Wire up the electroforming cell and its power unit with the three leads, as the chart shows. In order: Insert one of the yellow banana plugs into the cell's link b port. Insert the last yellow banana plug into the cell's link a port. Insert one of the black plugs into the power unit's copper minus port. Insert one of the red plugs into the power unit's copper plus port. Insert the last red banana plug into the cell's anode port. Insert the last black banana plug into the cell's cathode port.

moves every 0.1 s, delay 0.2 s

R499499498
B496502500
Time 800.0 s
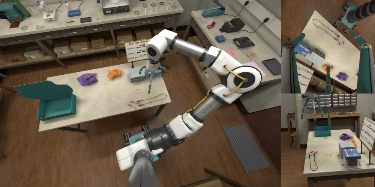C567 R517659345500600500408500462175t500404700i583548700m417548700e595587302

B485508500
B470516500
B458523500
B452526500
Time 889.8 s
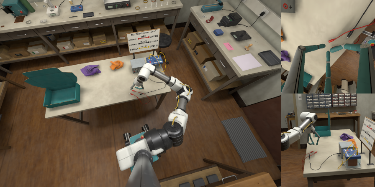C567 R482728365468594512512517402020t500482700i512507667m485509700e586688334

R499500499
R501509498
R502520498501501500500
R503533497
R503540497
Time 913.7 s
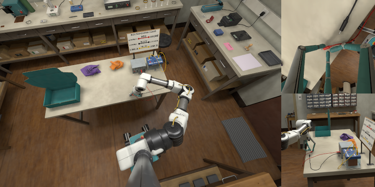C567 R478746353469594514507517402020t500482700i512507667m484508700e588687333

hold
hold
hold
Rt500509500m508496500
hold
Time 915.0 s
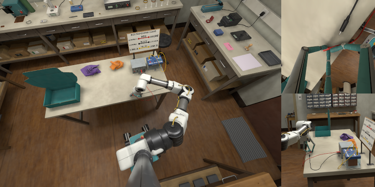C567 R478747354469594514507517402010t500492699i512507667m490508701e588687333

Rm514485493
Rt500509496m513483493
hold
hold
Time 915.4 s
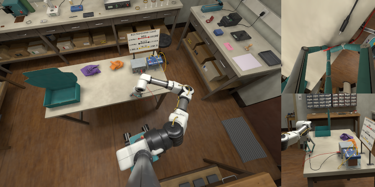C567 R478747354469594514507517402010t500492699i512507667m490507701e588687333

R502492501
R504483505501499500500
R508472512504496500500e510483501
R512465519507491499500
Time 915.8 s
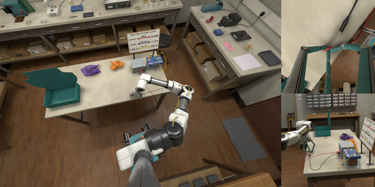C567 R479746354469594514507517402010t500491699i512507667m490507701e589687333

R518463527513484498500
R522464532518478497500
R524467536523474496500
R525470536525471495500
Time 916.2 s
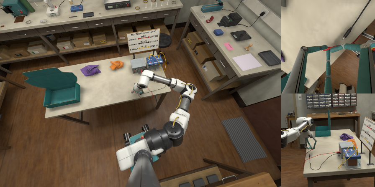C567 R483735362468592520521528406010t500491699i512507667m490507701e593680333

R525473538526471493500
R525475538527471491500
R525477538527471490500
R525478538528471489500
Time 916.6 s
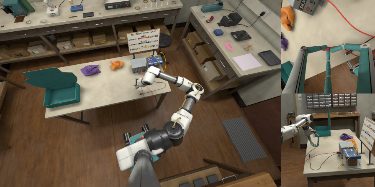C567 R490727373465588532545546424010t500491699i512507667m490507701e600675330

R525480539528472487500
R525481539529473486500
R525482539529474484500
R525483539529474483500
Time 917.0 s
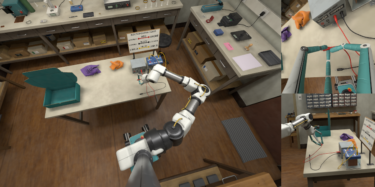C567 R498720388463580547573557461010t500491699i512507667m490507701e608669324

R525484539529475482500
R525485539529476481500
R525487539529477479500
R525487539529478478500
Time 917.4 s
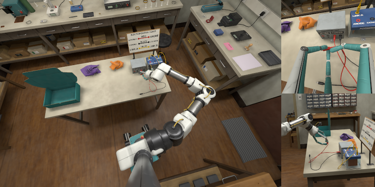C567 R506715401462570560588548499010t500491699i512507667m490507701e614666319

R525488540530479477500
R524489540530480476500
R523491540530482475500
R522492540529483474500
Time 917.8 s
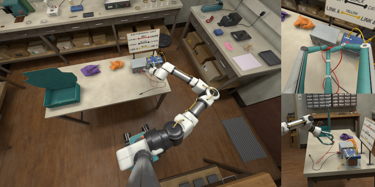C567 R513711415462558572592522532010t500491699i512507667m490507701e617664316

R522495541529484472500e501497499
R522496541529486472500
R520499538528488473500
R516502534524490475500
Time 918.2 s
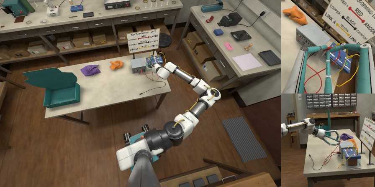C567 R519709427462547580587489547010t500491699i512507667m490507701e617664315

R511507529518493482500
R507509523511496488500
R503508515
hold
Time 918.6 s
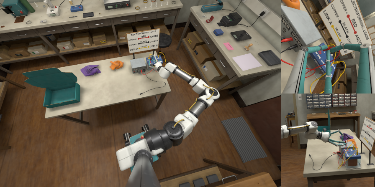C567 R524710439464535586575455549010t500491699i512507667m490507701e616666317

R500501502
hold
hold
hold
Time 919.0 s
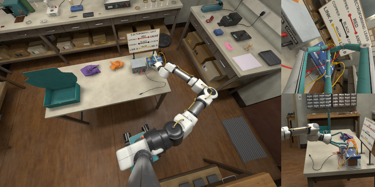C567 R525711441464534587573453549010t500491699i512507667m490507701e615666318

R499502499
R499505499
R498508499
R499508499
R499508499
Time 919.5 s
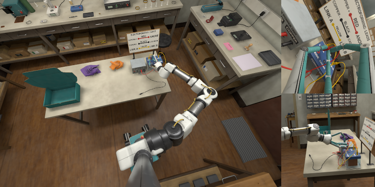C567 R525712441464534587574453549010t500491699i512507667m490507701e615667318

R500506499
R499506499
R499505498
hold
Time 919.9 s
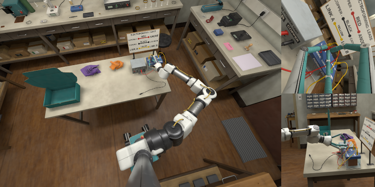C567 R525715442464534587574453549010t500491699i512507667m490507701e614668318

R499501498
hold
hold
R499502498
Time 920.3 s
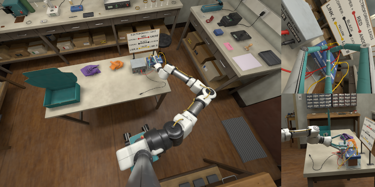C567 R525716442464534587574453549010t500491699i512507667m490507701e614669318

R499503498
hold
hold
hold
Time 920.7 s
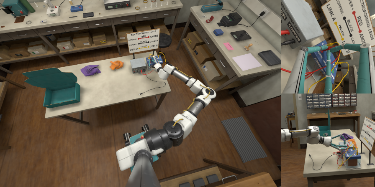C567 R525716442464534587574453549009t500492698i512507667m491508701e614669318

R499501500496500498500
R499500501493500497500
R498499503491500496500
R498498503490500496500
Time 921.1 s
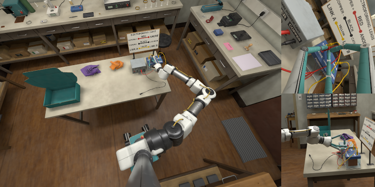C567 R525717442465536586573453550009t500492698i512507667m491508701e613668319

R498499502492500497500
hold
R499500499
hold
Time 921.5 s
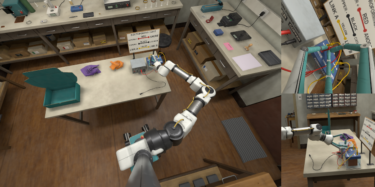C567 R524717443466544583572455553009t500492698i512507667m491508701e612666321

hold
hold
R501502497503500501500
R501503496506500502500
R501504495509500503500
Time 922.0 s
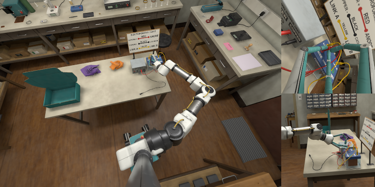C567 R524716443466545583572455554009t500492698i512507667m491508701e612666321

R500504494511500504500
R499505494511500504500e505519490
R500505494511500504500e505527487
R501504496508500503500e503525489
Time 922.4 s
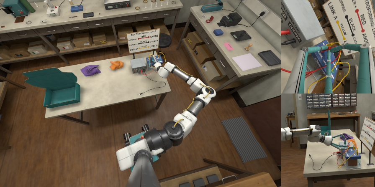C567 R525717442464536586573453550009t500492698i512507667m491508701e614669319

Re502518492
hold
R500501499
hold
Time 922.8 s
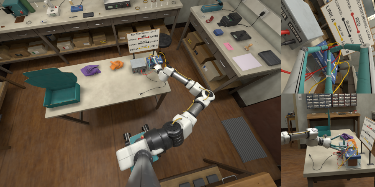C566 R525717441463528589575452546009t500492698i512507667m492508701e615675316

hold
R499500500496500498500
R499499501493500497500
R499498503490500496500
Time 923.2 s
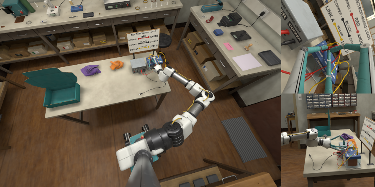C566 R525717441463527589575452546009t500492698i512507667m492508701e615675316

R498498503489500496500
R498498504489500495500
R498498503489500495500
hold
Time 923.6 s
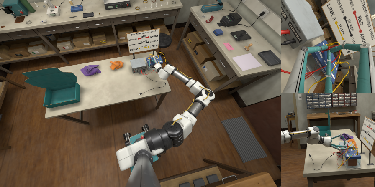C566 R525717442465537586573454550009t500492698i512507667m492508701e613671319

R499499500495500498500
hold
hold
hold
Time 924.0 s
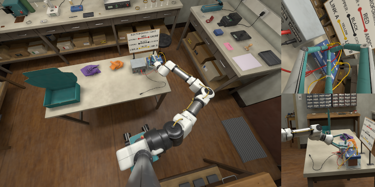C567 R524717443466544583571455554009t500492698i512507667m492508701e612670320

hold
R501502498503500501500
R501503497506500502500
R502504495509500503500
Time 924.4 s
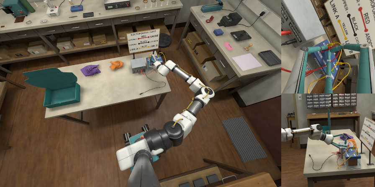C567 R524717442466545583572455554009t500492698i512507667m492508701e612670320

R501504494510500504500
R501505494511500504500
R501504495511500504500
R501503496508500503500
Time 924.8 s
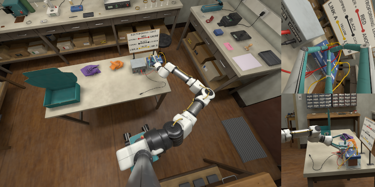C567 R525717442464536586573453550009t500492698i512507667m492508701e614672318

hold
hold
hold
hold
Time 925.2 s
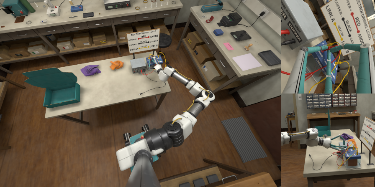C567 R525717441463528589575452546009t500492698i512507667m492508701e615675316

hold
R499500500497500498500
R498499501494500497500
R498498503491501496500
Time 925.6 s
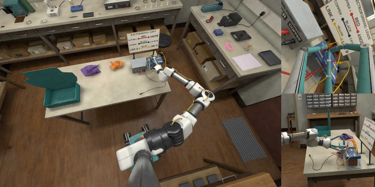C567 R525717441463528589575452546009t500492698i512507667m492508701e615675316

R498498503489500496500
R498498503488500495500
R498498503489500495500
R498498502491500496500
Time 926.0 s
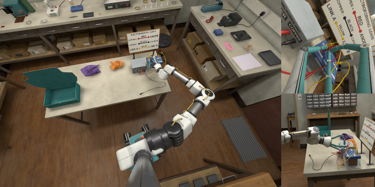C567 R525717442465536586573453550009t500492698i512507667m492508701e613671319

hold
hold
hold
hold
